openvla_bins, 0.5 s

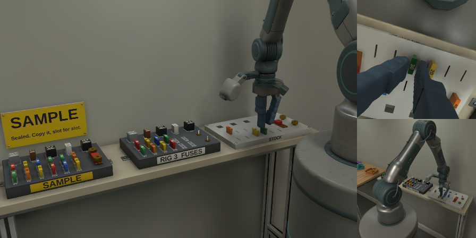R 282 16 1291, 2 94 34, -90 16 -40, 13. Base. Camera 489, -2 -94 -34

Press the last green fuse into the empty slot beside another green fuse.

131 142 134 127 128 128 37 128 128 128
